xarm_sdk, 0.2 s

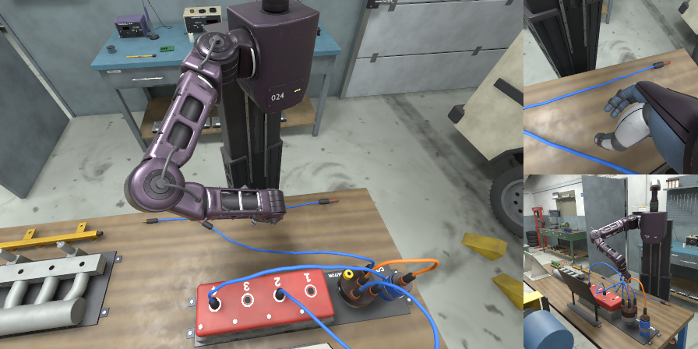R 261 -168 134, -16 -46 -87, -30 87 -40, 33, tips 12 16 105, 20 62 105, 5 62 105, -8 33 55, -18 33 50. Base. Camera 585 -334 803, -56 31 -77, 49 87 -1
arm.set_servo_cartesian([260.8, -167.9, 133.9, -155.3, -16.3, -168.2])
arm.set_gripper_position(349)
arm.move_thumb(12.5, 16.2, 104.6)
arm.move_index(19.9, 62.2, 105.2)
arm.move_middle(4.9, 61.6, 105.1)
arm.move_ring(-8.1, 33.5, 55.3)
arm.move_little(-17.8, 32.8, 50.0)
base.move(0.0, 0.0, 0.0)

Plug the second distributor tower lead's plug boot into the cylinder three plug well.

arm.set_servo_cartesian([222.7, -209.7, 121.4, -162.2, -21.7, -161.4])
arm.set_gripper_position(350)
arm.move_thumb(12.6, 16.0, 104.6)
arm.move_index(19.9, 62.3, 105.2)
arm.move_middle(4.9, 61.7, 105.1)
arm.move_ring(-8.2, 34.2, 54.6)
arm.move_little(-17.7, 32.8, 50.1)
